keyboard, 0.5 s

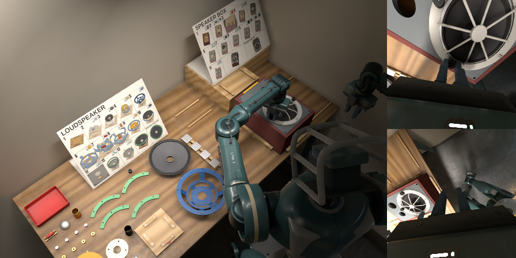R 604 1117 891, 1 100 -1, 52 -1 -85, 26. L 334 1266 987, 1 100 1, 91 0 -42, 17. Base. Camera 1430, 0 81 59, 100 0 0

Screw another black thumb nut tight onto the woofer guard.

L> z15
